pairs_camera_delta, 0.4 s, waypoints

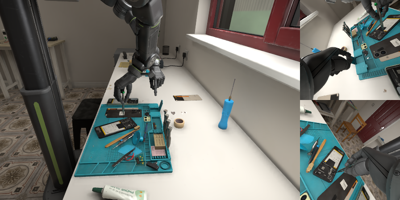R -111 2 707, -7 88 47, -90 15 -41, 2, tips 13 32 105, 20 46 106, 5 47 106, -8 34 52, -18 34 47. L 19 -51 850, -8 89 44, -38 -43 82, 0, tips 28 -65 79, 24 -89 104, 5 -33 54, -8 -32 49, -18 -31 46. Base. Camera 1180, 2 -89 -45

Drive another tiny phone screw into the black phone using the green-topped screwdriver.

R: position x=+0 y=-1 z=+2 rotation rx=+0.5 ry=-23.7 rz=-12.2 grip=-2 thumb thumb_x=+1 thumb_y=+6 thumb_z=-2 index index_x=+0 index_y=-2 index_z=-1 middle middle_x=+0 middle_y=-3 middle_z=-1 ring ring_x=+0 ring_y=+0 ring_z=+0 little little_x=+0 little_y=+0 little_z=+0 | L: position x=+0 y=+0 z=+0 rotation rx=-0.1 ry=+0.0 rz=+0.0 thumb thumb_x=+0 thumb_y=+0 thumb_z=+0 index index_x=+0 index_y=-3 index_z=-2 middle middle_x=+0 middle_y=+0 middle_z=+0 ring ring_x=+0 ring_y=+0 ring_z=+0 little little_x=+0 little_y=+0 little_z=+0 | base forward=+0 left=+0 turn_left=+0.0
